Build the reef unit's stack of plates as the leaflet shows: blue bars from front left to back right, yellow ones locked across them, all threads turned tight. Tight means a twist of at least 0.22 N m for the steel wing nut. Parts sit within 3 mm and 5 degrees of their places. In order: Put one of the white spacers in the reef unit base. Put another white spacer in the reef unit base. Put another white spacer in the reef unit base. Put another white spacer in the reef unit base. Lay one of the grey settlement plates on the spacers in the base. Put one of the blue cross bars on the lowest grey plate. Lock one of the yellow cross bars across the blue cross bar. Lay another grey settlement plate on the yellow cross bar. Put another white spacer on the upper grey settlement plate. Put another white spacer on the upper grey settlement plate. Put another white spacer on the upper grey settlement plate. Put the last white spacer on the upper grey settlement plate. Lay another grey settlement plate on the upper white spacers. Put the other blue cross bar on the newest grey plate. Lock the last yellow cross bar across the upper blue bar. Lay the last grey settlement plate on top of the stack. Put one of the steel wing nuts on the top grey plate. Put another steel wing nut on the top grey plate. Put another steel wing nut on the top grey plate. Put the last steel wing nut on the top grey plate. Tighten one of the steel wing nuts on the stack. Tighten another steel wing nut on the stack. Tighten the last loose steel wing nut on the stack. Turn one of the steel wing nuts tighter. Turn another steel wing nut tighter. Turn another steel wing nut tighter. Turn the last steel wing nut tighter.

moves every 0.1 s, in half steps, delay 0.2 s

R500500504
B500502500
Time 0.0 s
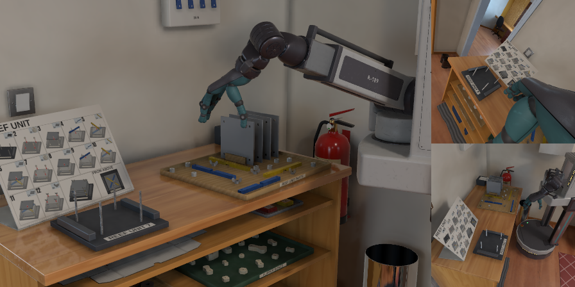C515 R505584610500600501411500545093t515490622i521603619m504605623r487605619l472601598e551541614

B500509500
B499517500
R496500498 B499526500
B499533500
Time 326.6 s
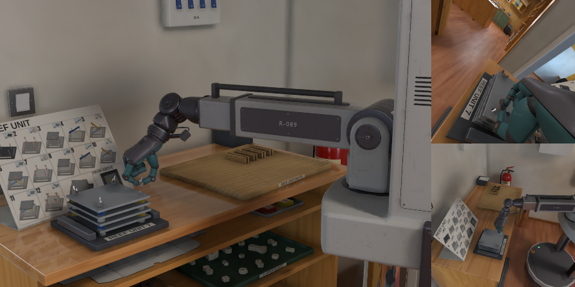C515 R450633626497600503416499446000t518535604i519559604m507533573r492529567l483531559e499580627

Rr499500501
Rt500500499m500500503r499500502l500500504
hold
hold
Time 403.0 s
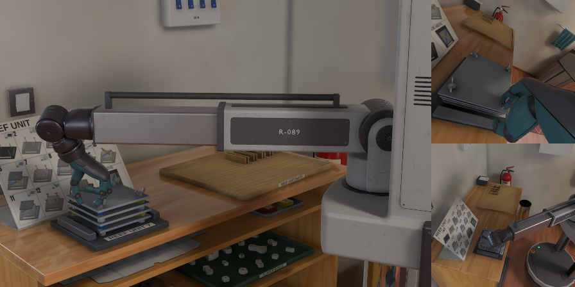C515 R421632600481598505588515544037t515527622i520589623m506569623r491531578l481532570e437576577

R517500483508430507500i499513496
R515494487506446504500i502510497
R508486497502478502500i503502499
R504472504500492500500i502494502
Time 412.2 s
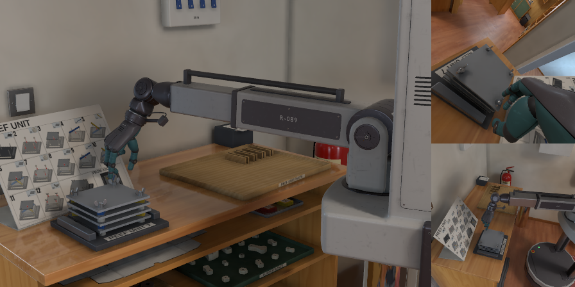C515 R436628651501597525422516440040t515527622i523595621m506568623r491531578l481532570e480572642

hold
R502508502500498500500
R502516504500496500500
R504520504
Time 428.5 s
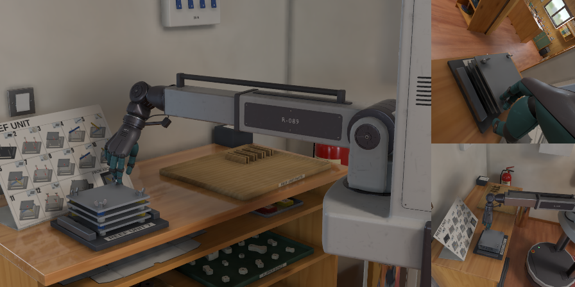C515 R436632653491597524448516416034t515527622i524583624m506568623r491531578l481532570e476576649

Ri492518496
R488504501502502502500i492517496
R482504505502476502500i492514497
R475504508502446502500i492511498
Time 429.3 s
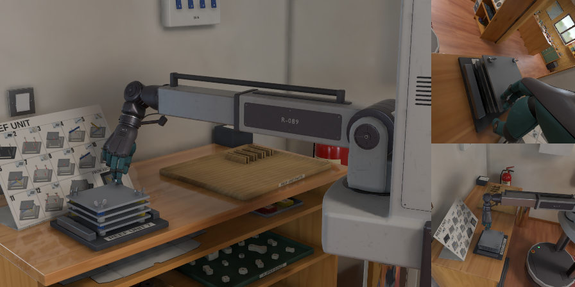C515 R434632654484597520477516404036t515527622i523587622m506568623r491531578l481532570e468576655

R494472496
R496460496500502502500i493493500
R492466499498488502500
R492486501498472498500i499498500
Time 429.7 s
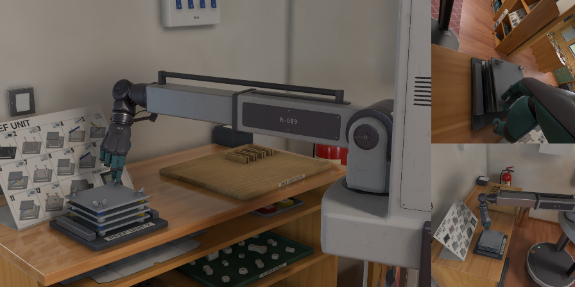C515 R431631655483597517496517401036t515527622i521588623m506568623r491531578l481532570e463574657

R492506501498472498500i503505500
R496514500500480498500i504507499
R500510500500490498500i504507499
Ri502505499
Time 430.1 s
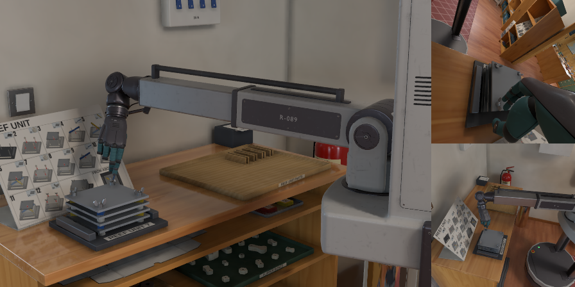C515 R429627654481597513512516402035t515527622i517585623m506567622r491531578l481532570e457570658

Ri501501500
hold
R502498500
R502488500500498500500i500501500
R500478500500494500500
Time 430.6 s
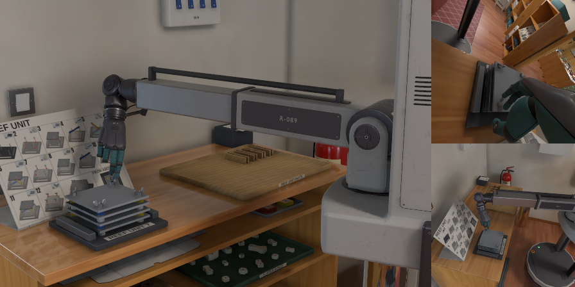C515 R429628654481597513517516403038t515527622i521591622m506568623r491531578l481532570e456571658

R492488501500482498500
R488506501500472496500i500501500
R490512499500478498500
R498510498502488498500
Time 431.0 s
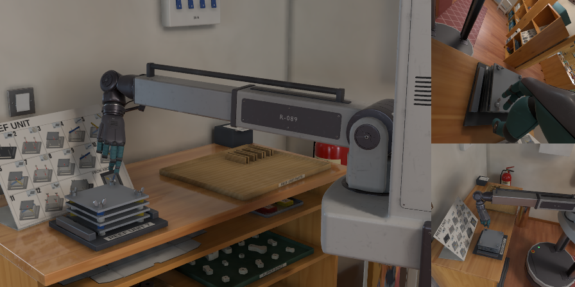C515 R428625654481597511523516404039t515527622i521593622m506568623r491531578l481532570e453569658

hold
hold
hold
R491490489498506504500
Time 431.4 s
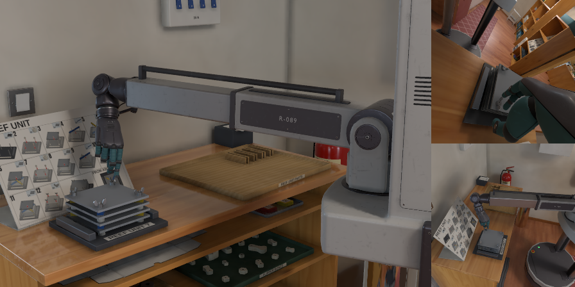C515 R427627654481598510534516407039t515527622i521593622m506568623r491531578l481532570e449570658

R480480476496514506500
R463488455493524510500
R446502438489534513500
R439510429489538515500
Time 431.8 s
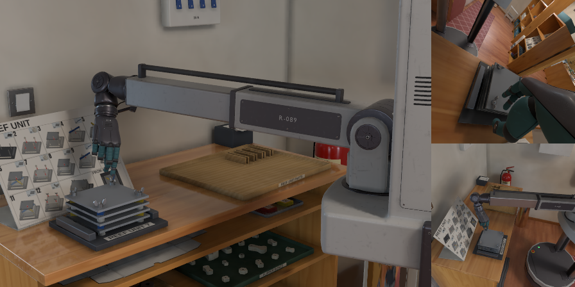C515 R425626653480598510531516406039t515527622i521593622m506568623r491531578l481532570e448568656

R443514432491536515500
R458516449493528514500
R474516466495518510500
R489510485498508506500
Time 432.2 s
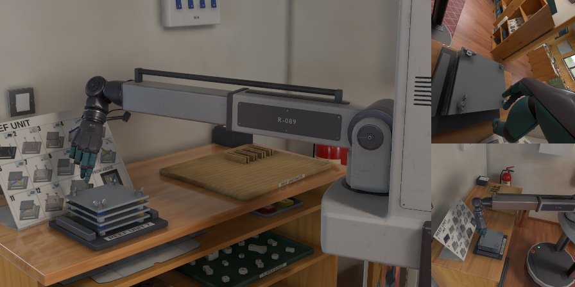C515 R411627638473596509502510401039t515527622i521593622m506568623r491531578l481532570e447571646

hold
hold
hold
R502510498
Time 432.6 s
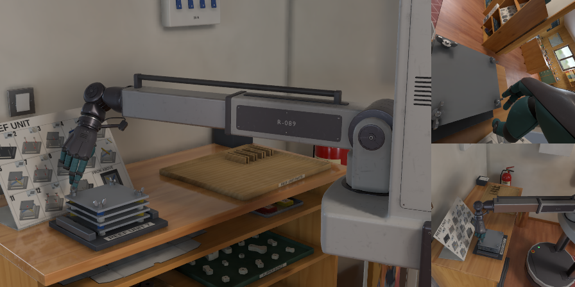C515 R407629633470595510494508401039t515527622i521593622m506568623r491531578l481532570e447574642

R502520498502502500500
R504522500
R504518500500504500500
R508510497500528502500
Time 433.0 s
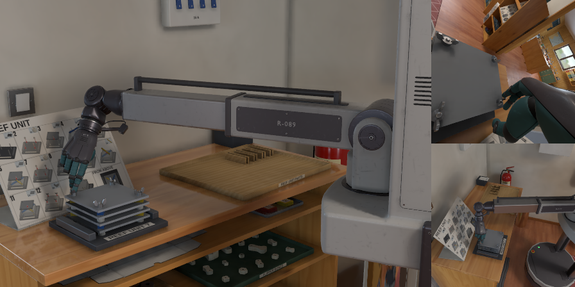C515 R407631633470595511493509401039t515527622i521593622m506568623r491531578l481532570e447576642

R515504493500552504500
R519500489500562502500
R517500489500566498500
R515498487498566494500
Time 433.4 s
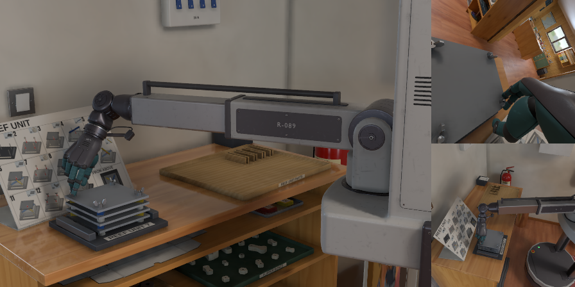C515 R409633632473594518467509406039t515527622i521593622m506568623r491531578l481532570e454579638

R513498487497566492500i499501500
R511498487495566490500
R509498485491566489500
R505498484489568489500i498500500
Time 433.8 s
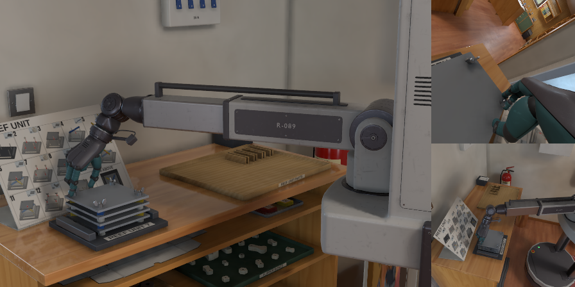C515 R412633630490596526426510433040t515527622i522594622m506569623r491531578l481532570e462578627

R503496486487568489500
R503496486485566491500i497500500
R501498486484566493500i496500500
R499498488484566497500i494500499
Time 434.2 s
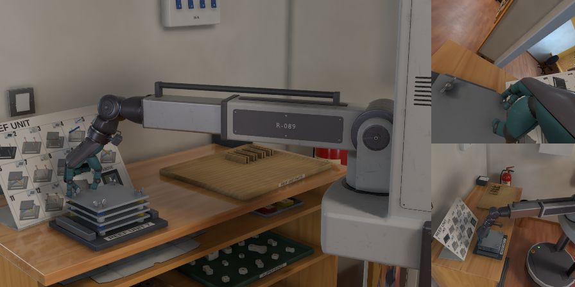C515 R414633627510598517404513477040t515527622i522593622m505569623r491531578l481532570e463576618

R499498488484562499500i493501499
R500498494490538501500i492501499
Ri492502499
R502500500i491502499
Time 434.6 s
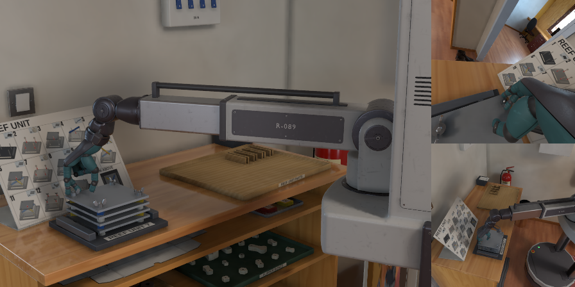C515 R413633623516599499403516520040t515527622i522593622m505570623r491531578l481532570e461576612

hold
R502500502500502500500i492501499
hold
R502498500500506500500i493501499
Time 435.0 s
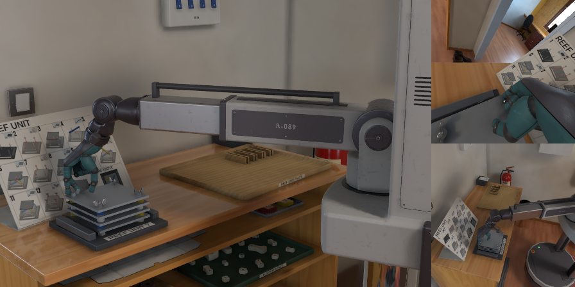C515 R413633623516599499404516521040t515527622i520593622m505569623r491531578l481532570e461576611

R502498498496526502500i494501499
R500498494490546503500i495501499
R499498492488556505500
R497500492487558507500i494499500
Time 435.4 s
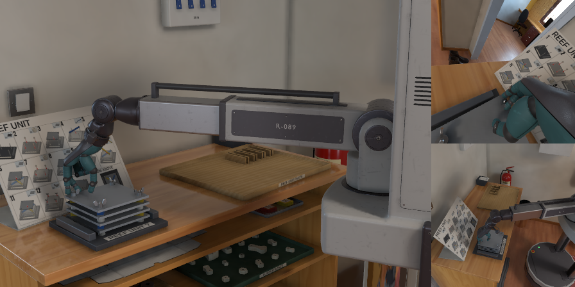C515 R413633622515599496405516528040t515527622i521593622m505569623r491531578l481532570e461576610

R497500492487558507500i493495500
R496498494487558509500i492492501
R496498494487558511500i492491501
R496498494487554511500i492491501
